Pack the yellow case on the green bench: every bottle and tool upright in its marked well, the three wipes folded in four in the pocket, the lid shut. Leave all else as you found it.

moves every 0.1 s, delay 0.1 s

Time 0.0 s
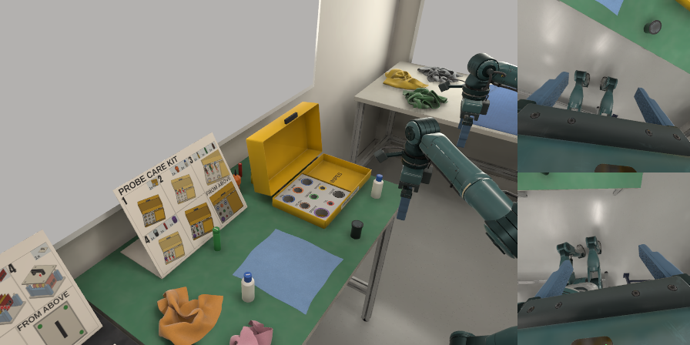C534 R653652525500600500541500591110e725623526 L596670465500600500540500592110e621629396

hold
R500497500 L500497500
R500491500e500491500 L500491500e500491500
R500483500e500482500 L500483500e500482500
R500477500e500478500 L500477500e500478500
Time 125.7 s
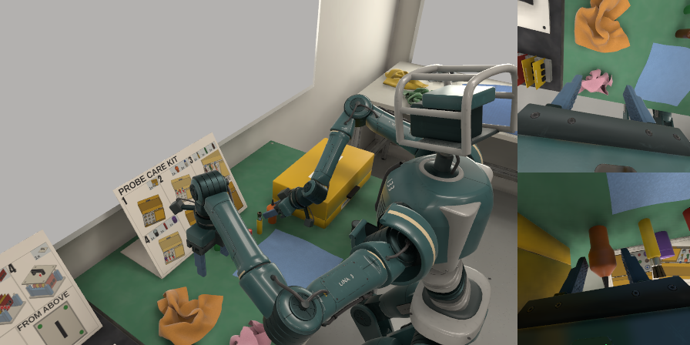C534 R511727530440568541443499418056e581643554 L475680422500600500559500581070e515650364

hold
R501495501
R502489501501500501500
R503485499
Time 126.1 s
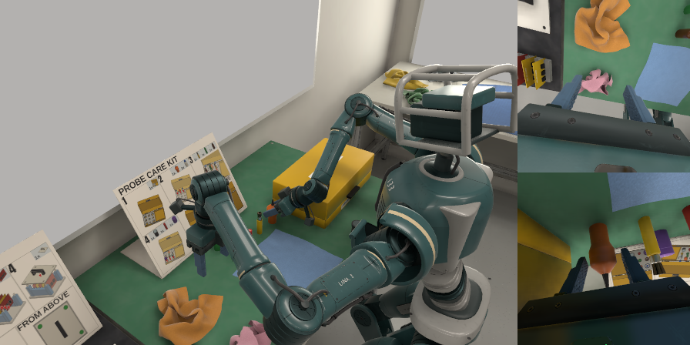C534 R511725530439567542443499418056e582642554 L475680422500600500559500581070e515650364

R505483497
R506478496e506483499
R507475496e508480499
R510474497500500499500e511480502
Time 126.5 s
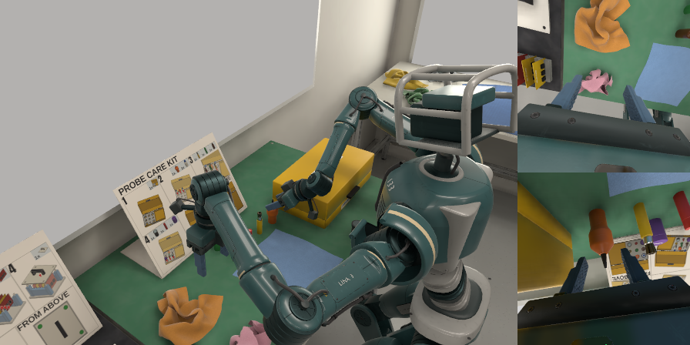C534 R514715528439567542443499418056e585635555 L475680421500600500559500581070e515650364

R512476497500498498500e513481504
R512483497500494494500
R511490498501489489500
R511493499501487487500
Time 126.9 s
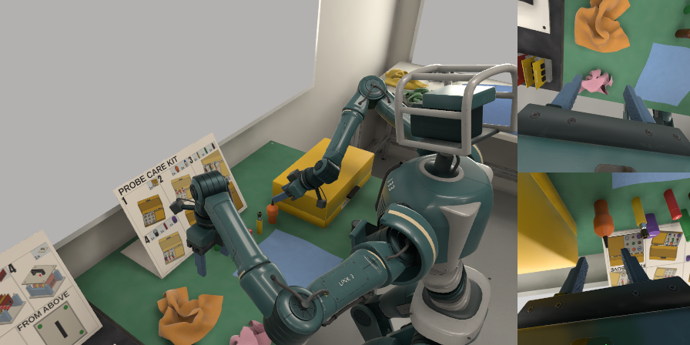C534 R519707527441572536451505413056e591627557 L475680422500600500559500581070e515650364

R512494500500487486500
R514495500500487486500
R514495500501487487500
R514495500501487487500
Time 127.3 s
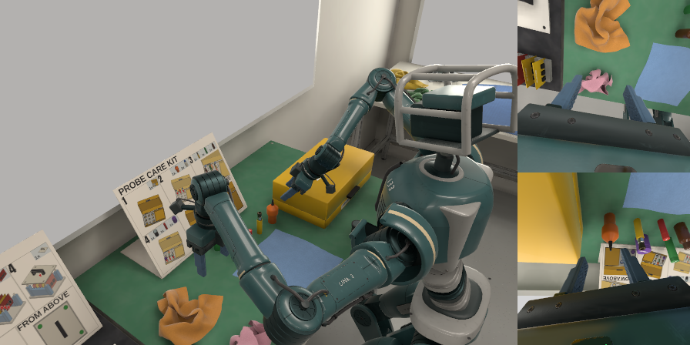C534 R525704527451583526472513405056e598623560 L475680422500600500559500581070e515650364

R514494500501487487500
R515494500501486487500
R515494501500486486500
R514494501500487486500
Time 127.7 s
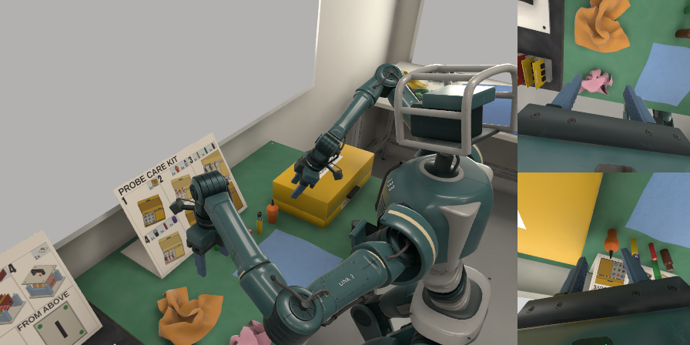C534 R531702527464592517496517401056e603621563 L475680422500600500559500581070e515650364

R514495501501487487500
R515495501501487487500
R515494501501487487500
R515494502501487487500
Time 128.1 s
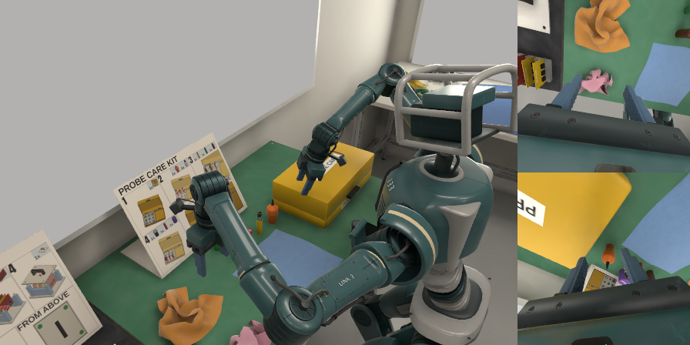C534 R538699527480597512519516403056e605622564 L475680422500600500559500581070e515650364

R515494502501487486500
R516495502501486486500
R515496503501486487500
R515495504501487487500
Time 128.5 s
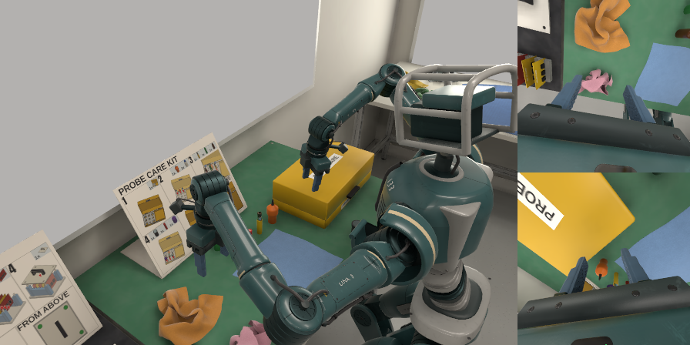C534 R545697528497599511542511410056e605622565 L475680422500600500559500581070e515650364

R515495504501487487500
R515496504500487487500
R515497504500487487504e497499497
R515497505501485492500
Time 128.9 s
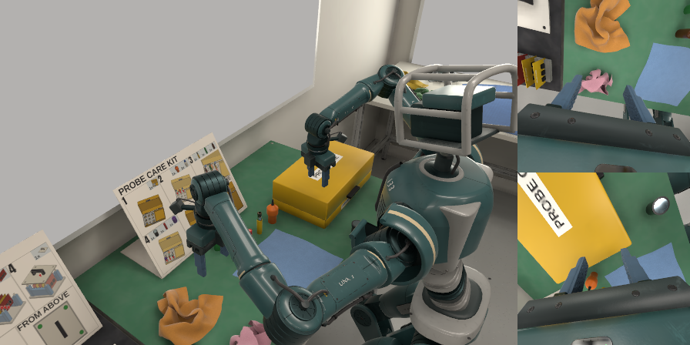C534 R551695530514598512561501421057e604623564 L475680422500600500559500581070e515650364

R514497505500484497500
R509499504500490499500
R503500502
R500500500500500500500
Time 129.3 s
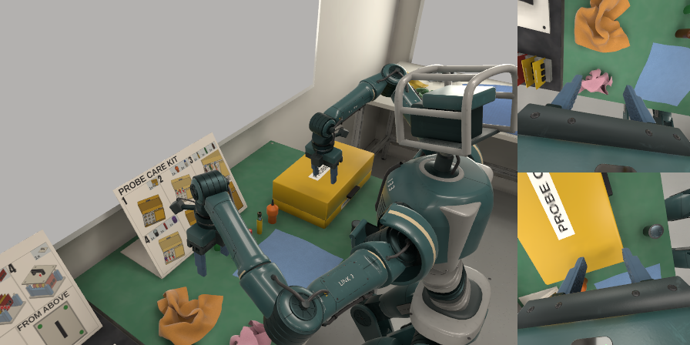C534 R555694531515598514572499431060e607623566 L475680422500600500559500581070e515650364

hold
hold
hold
hold
R506499503500492500504
